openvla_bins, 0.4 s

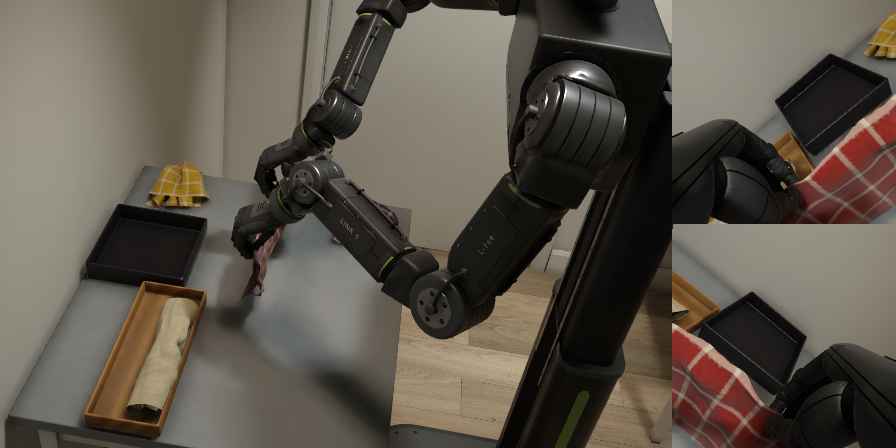R -116 -58 1563, -12 81 57, -99 -17 4, 0, tips 13 36 102, 17 48 104, 3 48 104, -11 45 103, -23 46 92. L -140 38 1442, -9 73 68, 99 16 -4, 0, tips 14 -38 102, 18 -48 105, 3 -46 104, -11 -43 102, -23 -45 91. Base. Camera 1111, 11 -77 -63

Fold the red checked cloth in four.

128 128 128 128 128 128 0 128 128 128 128 128 128 128 128 128 128 128 128 128 128 128 128 129 128 128 128 128 0 128 128 128 128 128 128 128 128 128 128 128 128 128 128 128 128 128 128
